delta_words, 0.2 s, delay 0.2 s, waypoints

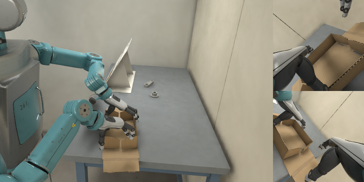R -49 518 676, 13 98 14, 89 -18 43, 96, tips 15 -9 123, 21 102 126, 4 105 125. L -51 570 882, 2 100 -1, -100 2 -3, 96, tips 15 36 106, 21 -130 106, 3 -128 110. Base. Camera 618, 2 42 91, 100 -5 0

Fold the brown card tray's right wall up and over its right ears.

R right 13 down 18 near 41 tipaway 5 cw 2 tipleft 3 close 39t500525501i501484500m500479500 L right 2 down 5 tipright 1t502496503i500501501m499502501 B500500500
